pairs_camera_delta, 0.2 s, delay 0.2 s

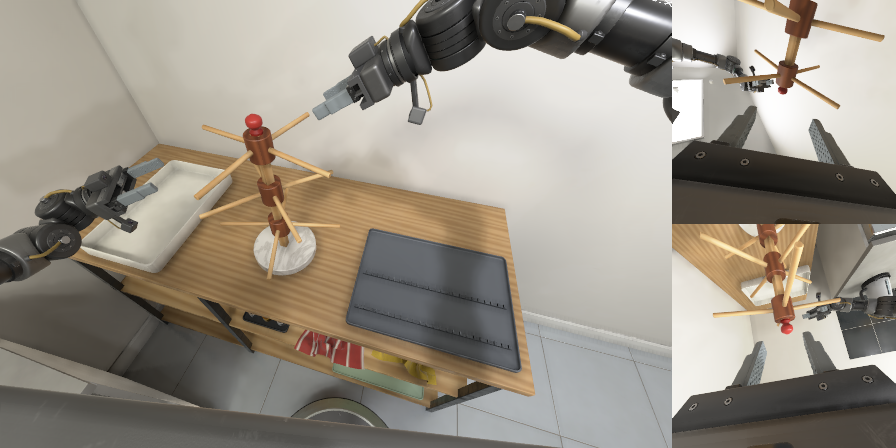R -16 -211 459, -80 20 57, -27 74 -62, 52. L -390 -103 562, 93 -36 -6, -25 -75 62, 74. Base. Camera 727, 0 -64 -77

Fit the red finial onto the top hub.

done
